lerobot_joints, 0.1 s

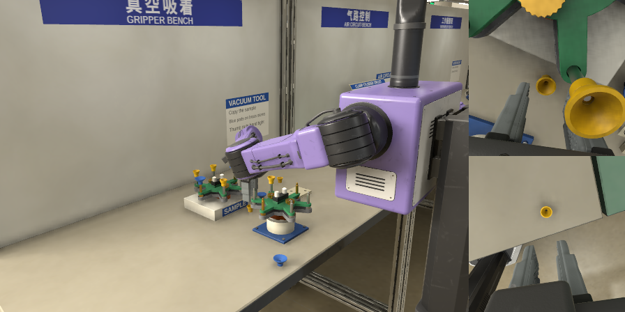R joints 125 128 74 112 -51 -141 52, 248 -605 197, 0 0 -100, -22 -98 0, 24. L joints 70 1 99 58 -79 -104 -81, 553 -39 61, 0 0 -100, 18 -98 0, 40. Torso joints 833. Base. Camera -254 926 585, 64 -71 -29, -75 -67 -3
{"right_j1.pos": 124.8, "right_j2.pos": 127.6, "right_j3.pos": 74.2, "right_j4.pos": 111.9, "right_j5.pos": -50.5, "right_j6.pos": -140.5, "right_j7.pos": 51.8, "right_grip.pos": 25, "left_j1.pos": 69.9, "left_j2.pos": 1.0, "left_j3.pos": 99.0, "left_j4.pos": 57.7, "left_j5.pos": -78.5, "left_j6.pos": -104.4, "left_j7.pos": -80.8, "left_grip.pos": 42, "t1.pos": 832.7, "forward.pos": 0.0, "left.pos": 0.0, "turn_left.pos": 0.0}

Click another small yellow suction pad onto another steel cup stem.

{"right_j1.pos": 124.9, "right_j2.pos": 127.7, "right_j3.pos": 74.0, "right_j4.pos": 111.9, "right_j5.pos": -50.8, "right_j6.pos": -140.4, "right_j7.pos": 51.6, "right_grip.pos": 25, "left_j1.pos": 68.5, "left_j2.pos": 0.5, "left_j3.pos": 98.6, "left_j4.pos": 56.5, "left_j5.pos": -80.7, "left_j6.pos": -102.1, "left_j7.pos": -82.4, "left_grip.pos": 42, "t1.pos": 833.9, "forward.pos": 0.1, "left.pos": 0.0, "turn_left.pos": 0.0}
